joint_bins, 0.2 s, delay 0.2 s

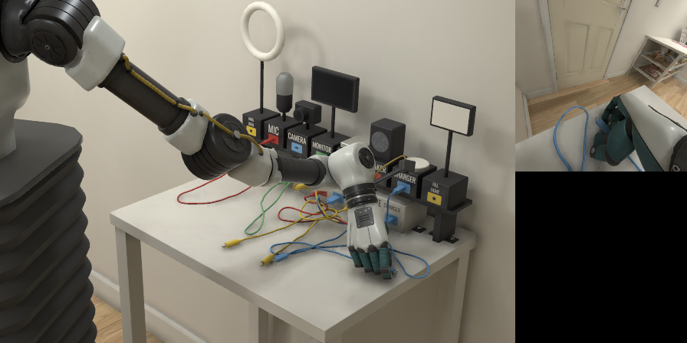R joints 21 40 38 3 -90 154, 243 -706 -4, 5 -34 -94, -99 -13 0, 15, tips 17 26 106, 17 68 107, 7 43 74, -10 40 66, -21 39 60. Torso joints 422. Base. Camera -1128 -805 809, 88 23 -41, 26 -97 1

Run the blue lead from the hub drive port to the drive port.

128 128 128 128 128 128 25 128 132 128 128 124 129 128 128 128 128 128 128 128 128 128 128 128 128 128
